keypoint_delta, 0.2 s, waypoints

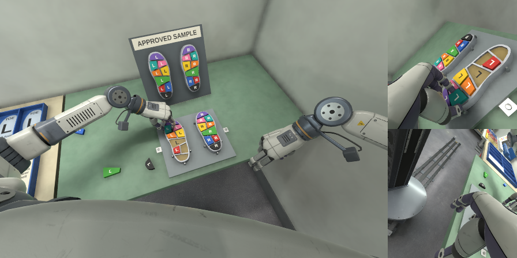R 239 519 209, -1 100 0, -94 -1 -33, 86, tips 15 -4 124, 24 98 126, 6 98 126, -10 40 66, -22 39 60. L -107 577 378, 17 99 1, -98 17 -11, 12, tips 15 -28 124, 15 -66 125, 6 -44 63, -10 -43 56, -22 -42 50. Base. Head 10 57. Camera 625, 0 84 54, 100 0 0

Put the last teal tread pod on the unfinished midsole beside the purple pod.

R500500500505500502496499499t500499500i500500500m500501500r500500500l501501499 L501500501495501498504500499t500503500i500497500m500501501r500500500l500500500 B500500500 E502500
